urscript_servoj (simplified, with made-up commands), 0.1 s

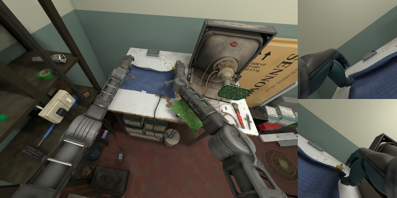R joints 70 5 -76 35 -19 -31 93, 875 -106 795, 69 -4 -72, 72 -4 69, 40, tips 15 19 125, 21 74 125, 4 75 125, -13 75 121. L joints 60 8 -23 32 5 -9 19, 895 233 805, 70 -3 -72, -71 3 -70, 41, tips 15 -19 125, 21 -75 126, 4 -75 126, -12 -75 122. Torso joints 166. Base. Head 8 55. Camera 231 10 1320, 57 8 -82, 14 -99 0
right: servoj([1.2206, 0.0944, -1.3269, 0.6065, -0.3350, -0.5491, 1.6298])
right: rq_move(148)
right: set_thumb([0.015, 0.019, 0.125])
right: set_index([0.021, 0.074, 0.125])
right: set_middle([0.004, 0.075, 0.125])
right: set_ring([-0.013, 0.075, 0.121])
left: servoj([1.0481, 0.1318, -0.4017, 0.5614, 0.0797, -0.1516, 0.3380])
left: rq_move(147)
left: set_thumb([0.015, -0.019, 0.125])
left: set_index([0.021, -0.075, 0.126])
left: set_middle([0.004, -0.075, 0.126])
left: set_ring([-0.012, -0.075, 0.122])
set_torso([0.166])
set_base([0.000, 0.000, 0.0000])
set_head([0.1397, 0.9602])

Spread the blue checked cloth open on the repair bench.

right: servoj([1.2269, 0.1155, -1.3214, 0.6505, -0.2701, -0.5693, 1.5624])
right: set_middle([0.004, 0.074, 0.125])
right: set_ring([-0.012, 0.074, 0.121])
left: servoj([1.0370, 0.1474, -0.4148, 0.6119, 0.0939, -0.1955, 0.3352])
left: rq_move(146)
left: set_ring([-0.013, -0.075, 0.122])
set_head([0.1409, 0.9602])
